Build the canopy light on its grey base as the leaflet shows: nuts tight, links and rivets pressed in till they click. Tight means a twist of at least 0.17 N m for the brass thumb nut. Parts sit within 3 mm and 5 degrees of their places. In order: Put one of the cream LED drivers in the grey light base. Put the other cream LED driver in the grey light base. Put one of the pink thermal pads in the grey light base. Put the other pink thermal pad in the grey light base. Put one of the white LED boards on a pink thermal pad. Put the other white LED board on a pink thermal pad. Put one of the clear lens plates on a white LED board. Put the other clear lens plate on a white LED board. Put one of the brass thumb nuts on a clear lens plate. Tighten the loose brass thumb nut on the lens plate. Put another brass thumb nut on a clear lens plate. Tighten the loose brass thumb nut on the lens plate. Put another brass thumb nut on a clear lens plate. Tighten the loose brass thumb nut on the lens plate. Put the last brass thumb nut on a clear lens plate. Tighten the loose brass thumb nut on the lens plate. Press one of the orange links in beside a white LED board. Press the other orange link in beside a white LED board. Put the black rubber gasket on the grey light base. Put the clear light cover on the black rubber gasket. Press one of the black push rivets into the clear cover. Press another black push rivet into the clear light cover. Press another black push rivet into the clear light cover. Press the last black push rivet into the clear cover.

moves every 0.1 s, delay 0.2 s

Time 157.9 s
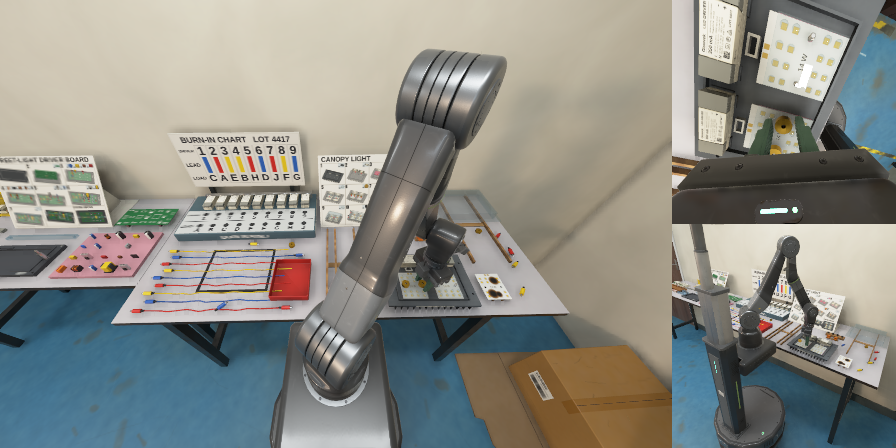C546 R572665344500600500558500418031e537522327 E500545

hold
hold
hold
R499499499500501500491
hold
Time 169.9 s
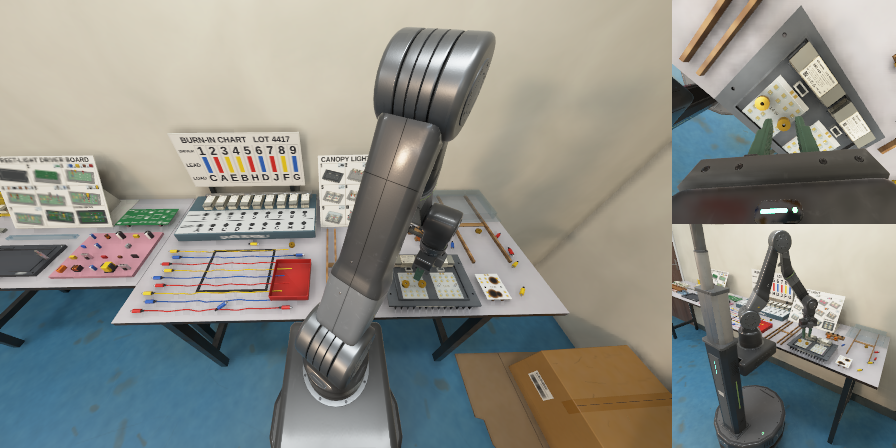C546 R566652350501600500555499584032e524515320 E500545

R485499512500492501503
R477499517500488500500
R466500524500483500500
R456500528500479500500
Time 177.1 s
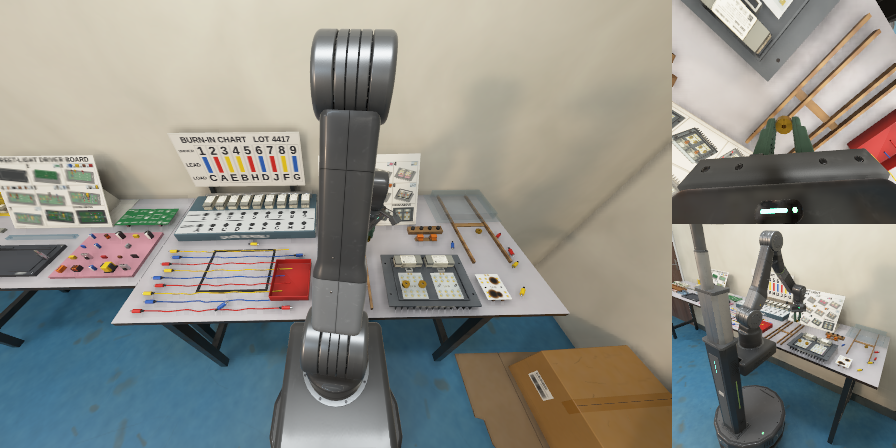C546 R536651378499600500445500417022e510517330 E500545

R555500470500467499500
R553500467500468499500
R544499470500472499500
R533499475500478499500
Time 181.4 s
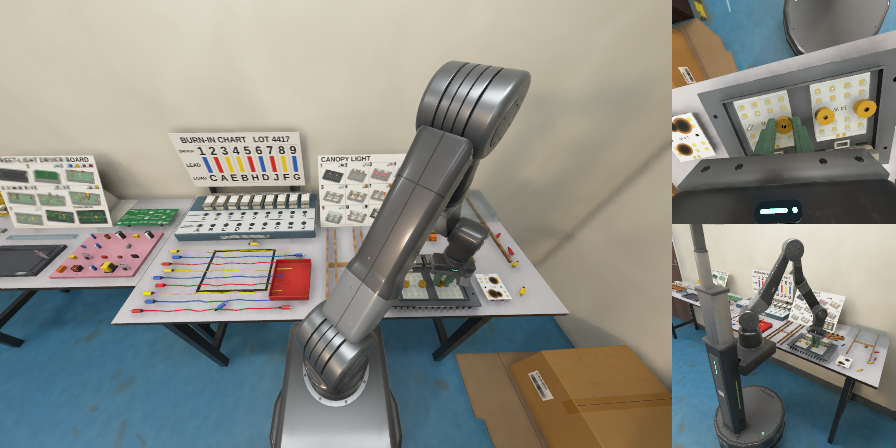C546 R587664344500600499406500533022e544525327 E500545

R499501500500555500500
R499501500500555500500
R499501500500555500500
R499501500500555500500
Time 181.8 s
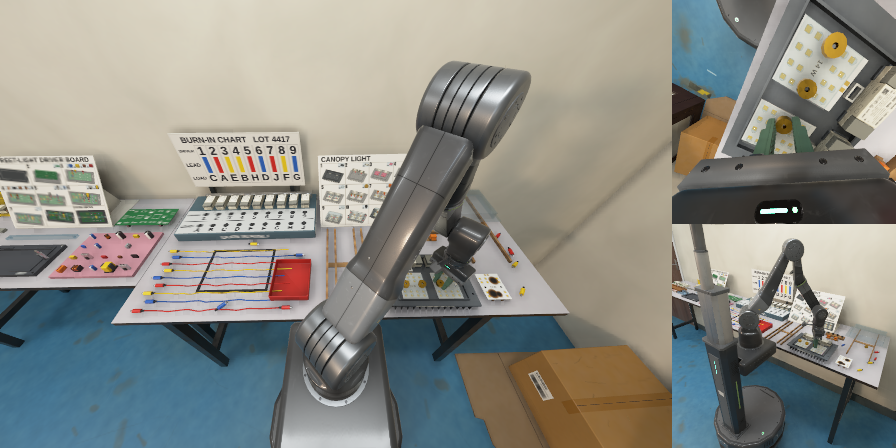C546 R587665344500600499462501592022e545525327 E500545

R499501500500555500500
R499501500500555500500
R499501500500555500500
R499501500500555500500
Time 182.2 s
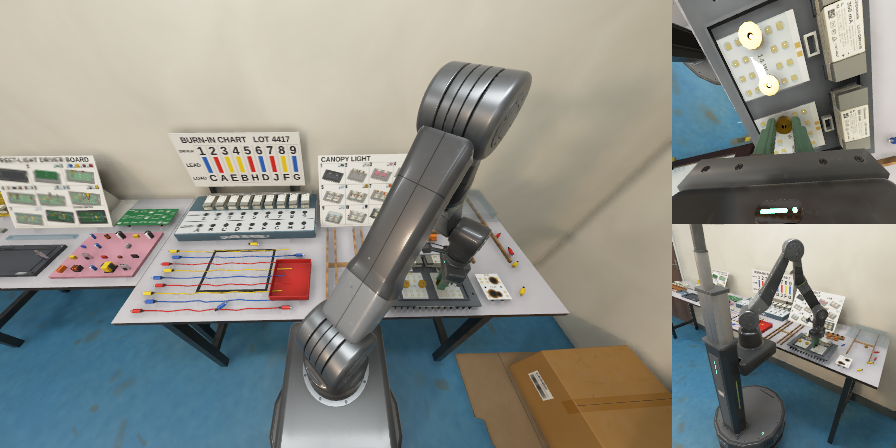C546 R587665344499600500543501590022e545525327 E500545

R499501500500555500500
R499501500500555499500
R499501500500555499500
R499501500500555500500
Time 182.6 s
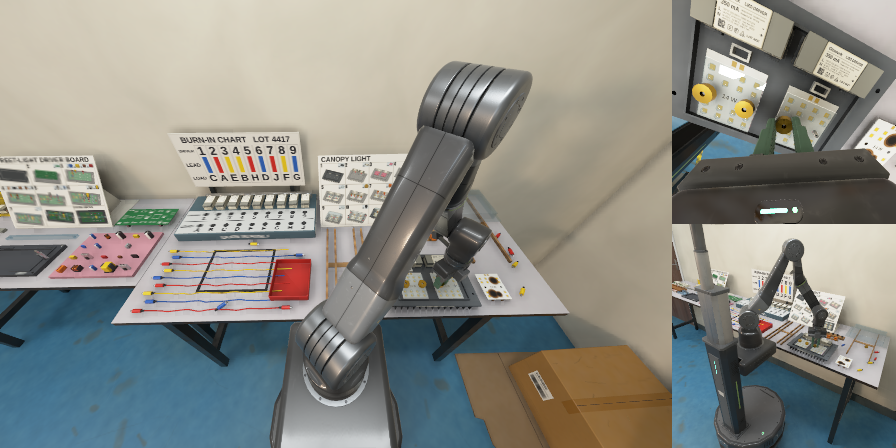C546 R587665344500600500596500528022e545525326 E500545

R499501500500555500500
R499501500500551500510
R499501500500531500509
R499501500500511500500
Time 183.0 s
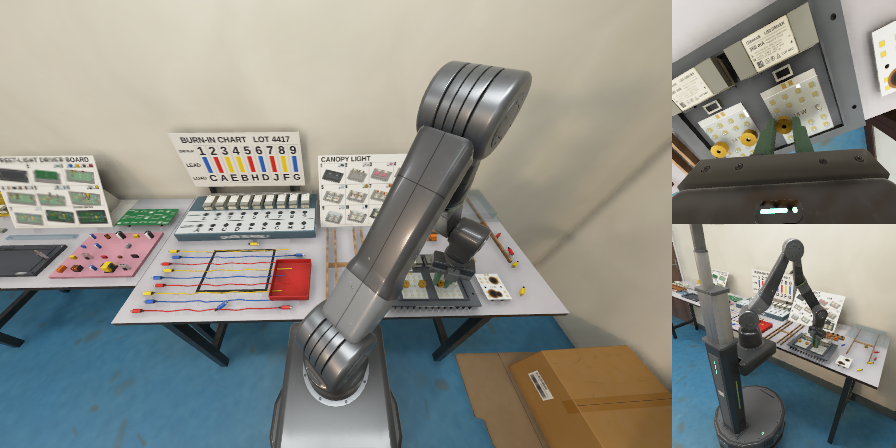C546 R587665344500600500587500450022e545525326 E500545

hold
hold
hold
R499499499500496500500
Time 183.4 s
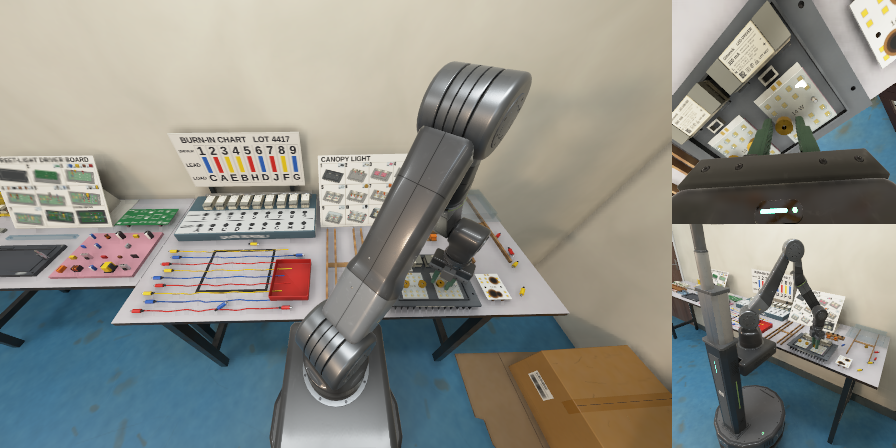C546 R587665344500600500581500442031e545525327 E500545

R499499500500477500500
R499499500500456500500
R499499499500447500500
R499499499501446500500
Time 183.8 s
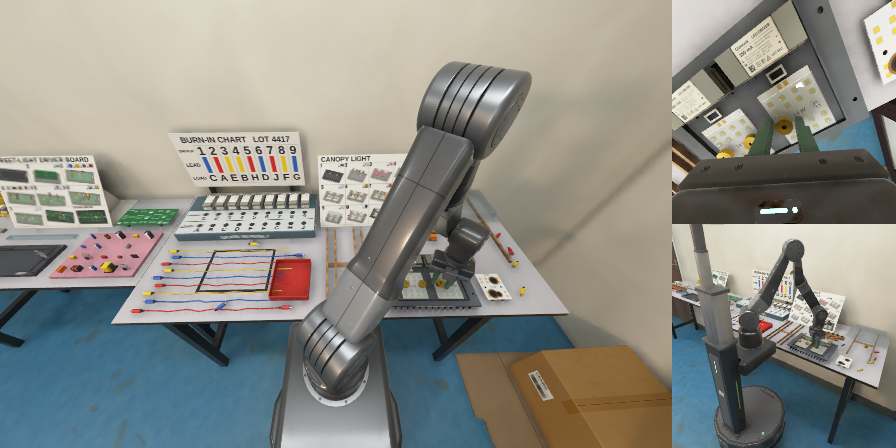C546 R587665344500600500596500474031e545525327 E500545

R499500500501446500500
R499500500500446500500
R499499499500446500500
R500499499500446500500
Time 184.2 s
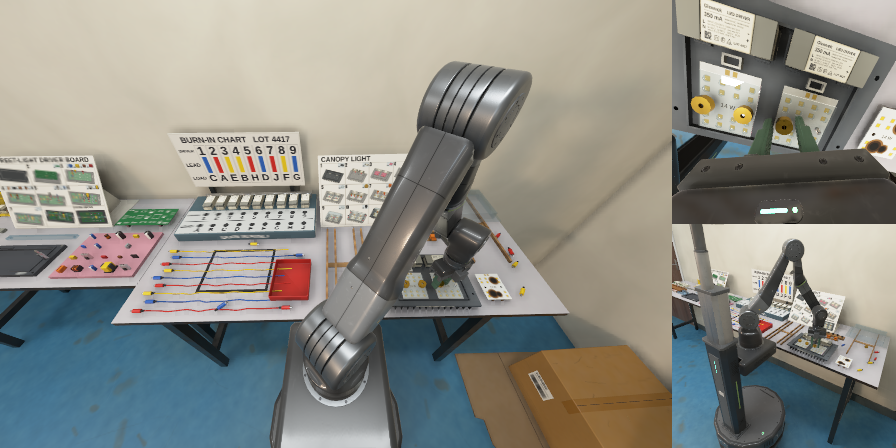C546 R586665344499600500584500554031e545525327 E500545

R500499499500446500500
R499499500500446500500
R499499500500446500500
R499500500500446500500
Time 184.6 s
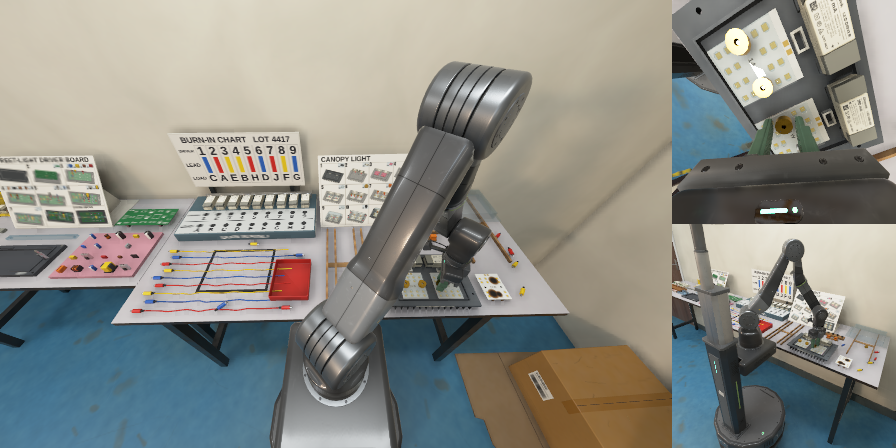C546 R587665344499600500506500600031e545525326 E500545

R499500500500446500500
R499499499500446500500
R499499499500446500500
R499499499500446500500
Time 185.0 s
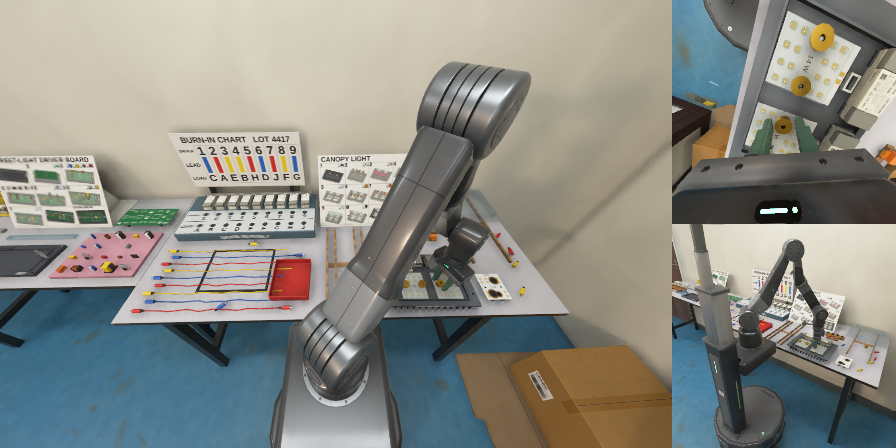C546 R587665344500600499438500578031e545525327 E500545

R499500500500446500500
R499499500500446500500
R500499499500446500500
R500499499500446500500
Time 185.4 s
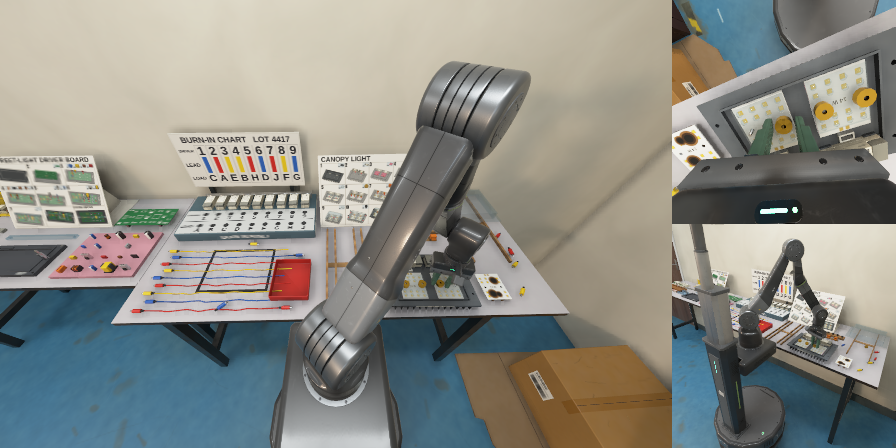C546 R586665344500600499400500506031e544525327 E500545

R499500500500446500500
R499500500500446500500
R499499499501446500500
R499499499501446500500
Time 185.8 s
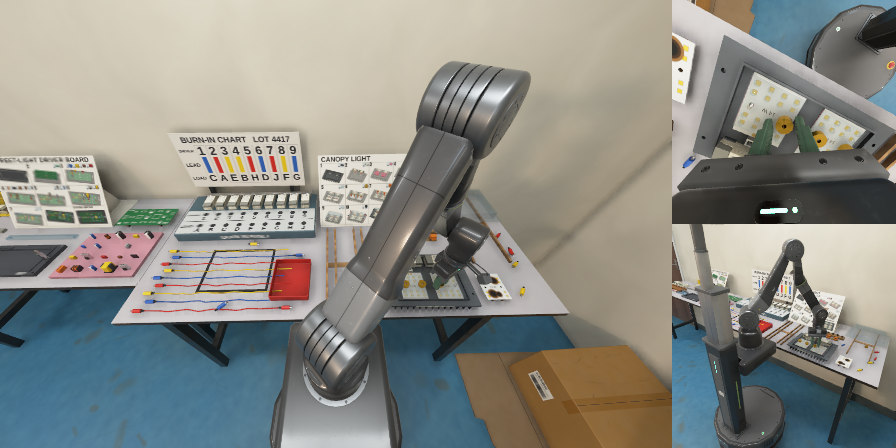C546 R587665344500600499429500430031e545525327 E500545

R499499500500446500500
R499499500500450499483
R499499500500469499500
R499500499500489500500
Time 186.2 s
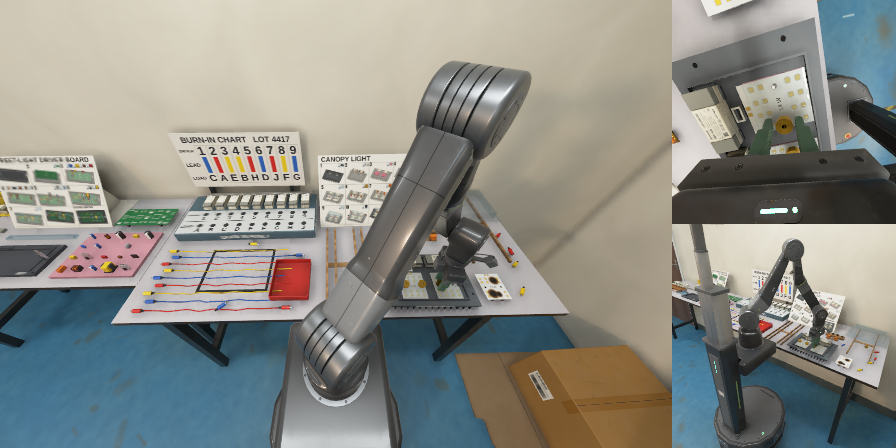C546 R587665344500600500502500400031e544525326 E500545

hold
hold
hold
R500500500500501500491
hold
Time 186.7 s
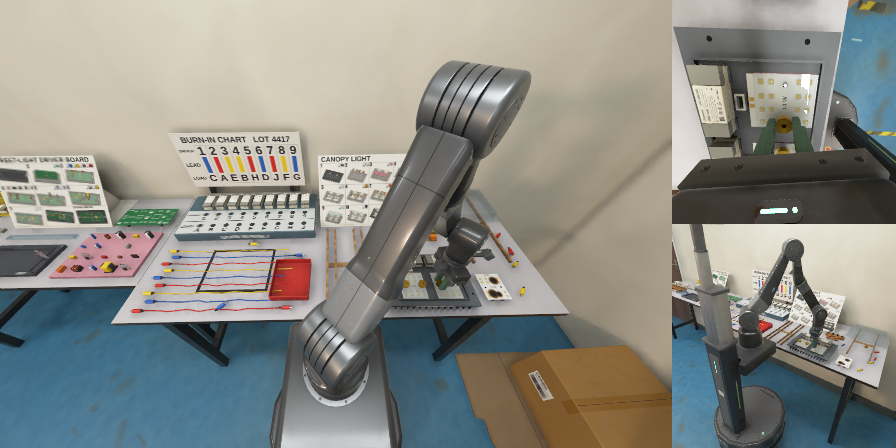C546 R587665344500600500512500401022e544525326 E500545

hold
R500500500500523500500
R500500500500546500500
R500500500500554500500
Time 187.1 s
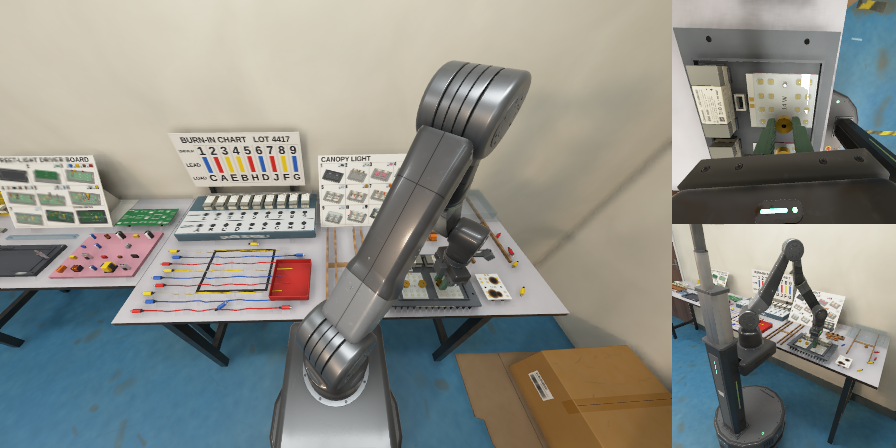C546 R587665344500600500487500401022e545525326 E500545

R500500500500555500500
R500500499500555500500
R500500499500555500500
R500500499500555500500
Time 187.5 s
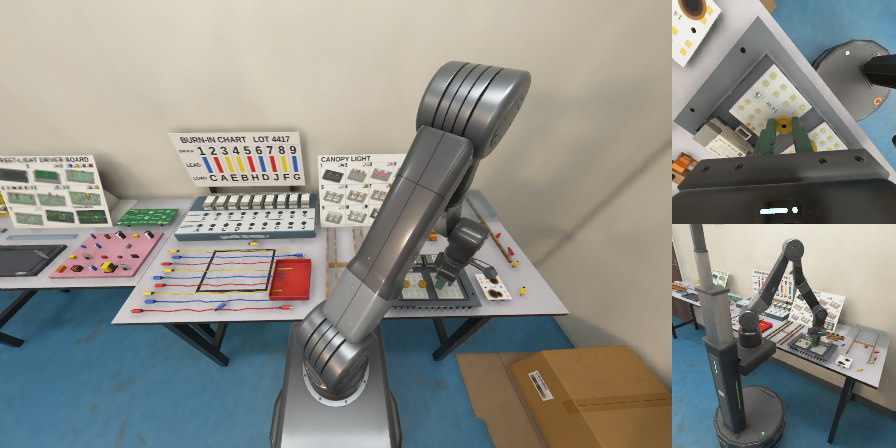C546 R587665344500600500418500443022e545525326 E500545

R499500499500555500500
R499500499500555500500
R499500499500555500500
R499500499500554500500
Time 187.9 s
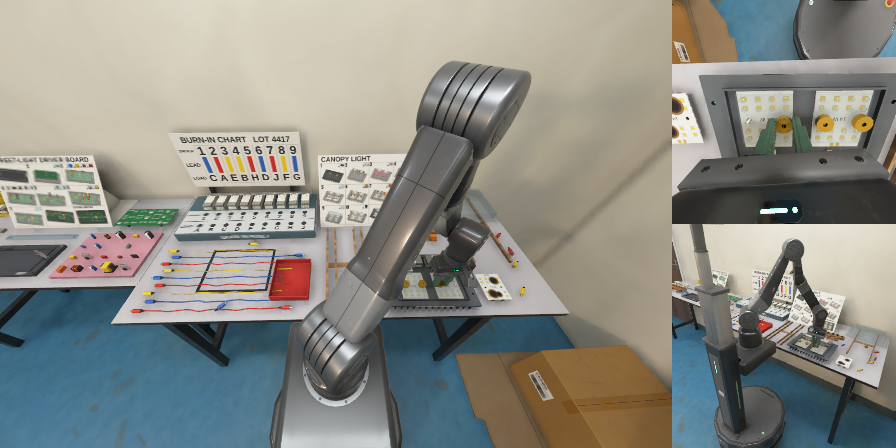C546 R587665344500600500401500513022e544525326 E500545

R499500499500554500500
R499500499500554500500
R499500499500554500500
R499500499500554500500
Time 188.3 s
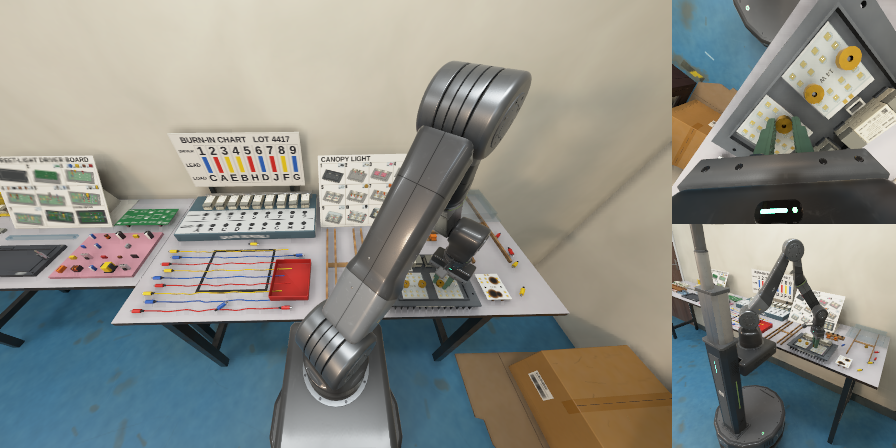C546 R587665344500600500443500583022e545525326 E500545

R499500499500554500500
R499500500500554500500
R499500500500554500500
R499500500500554500500
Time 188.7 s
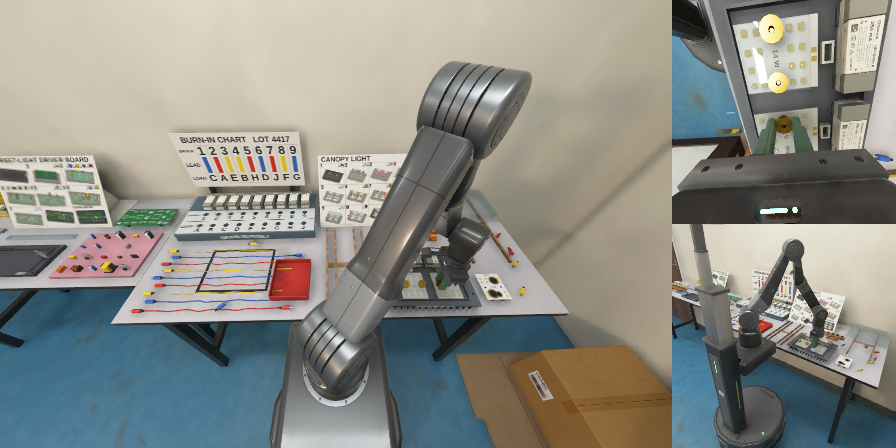C546 R587665344500600500523500597022e545525326 E500545

R499500500500554500500
R499500500500554500500
R499500500500554500500
R499500500500554500500
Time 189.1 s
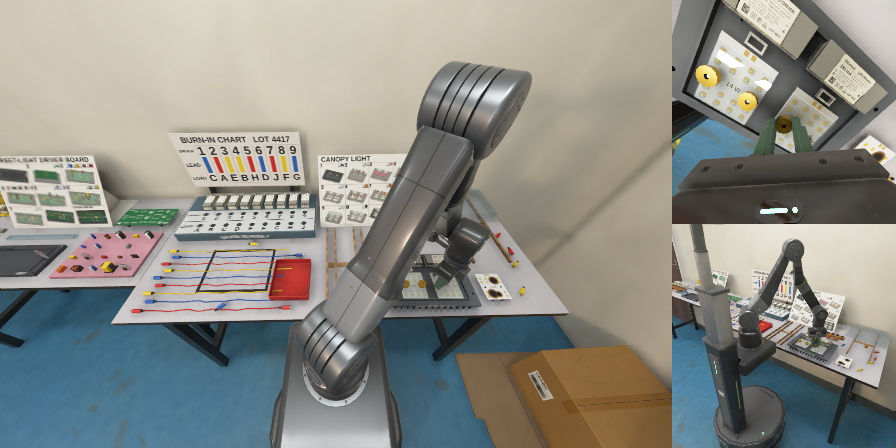C546 R587665344500600500592500538022e545525327 E500545

R499500500500554500500
R499500500500555500500
R499500500500551500510
R499500500500531500509
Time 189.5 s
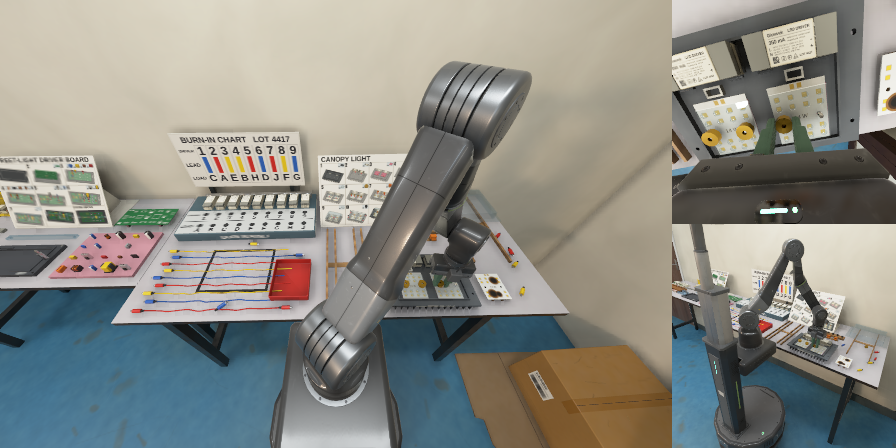C546 R587665344500600500594500466022e545525326 E500545

hold
hold
R499499500500496500500
R499499500500477500500
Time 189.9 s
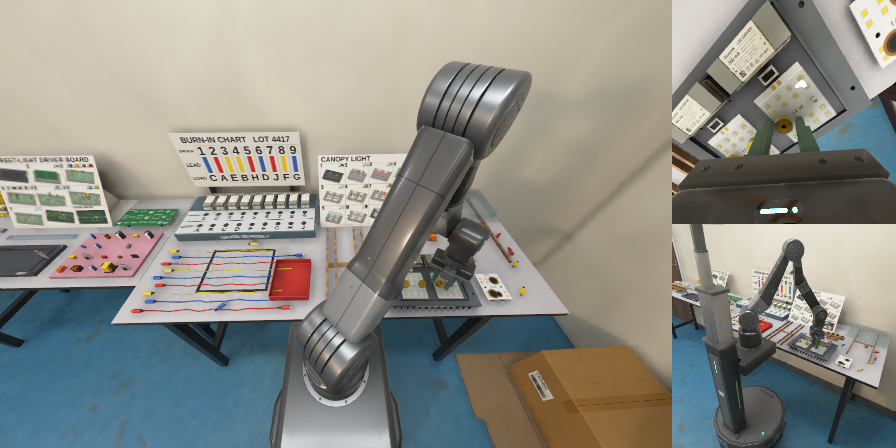C546 R587665344500600500582500442031e545525326 E500545

R499499500500456500500
R499500499500447500500
R499500499500446500500
R499499499500446500500
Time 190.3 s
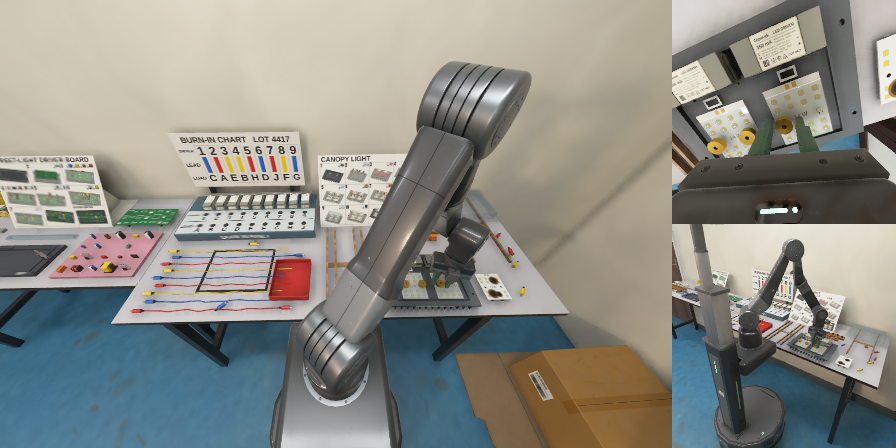C546 R587665344500600500600500495031e545525327 E500545

R499499500501446500500
R499499500501446500500
R500499499500446500500
R499500499500446500500
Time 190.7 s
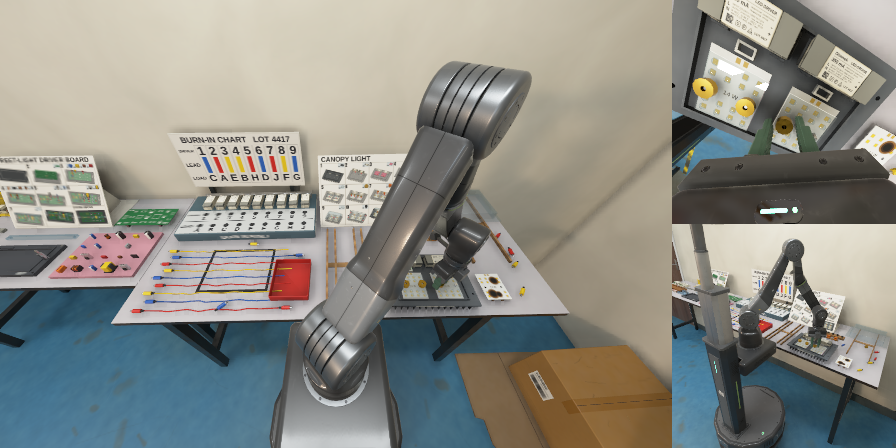C546 R586665344500600500571500570031e545525326 E500545

R499500500500446500500
R499499500500446500500
R499499499500446500500
R499500499500446500500
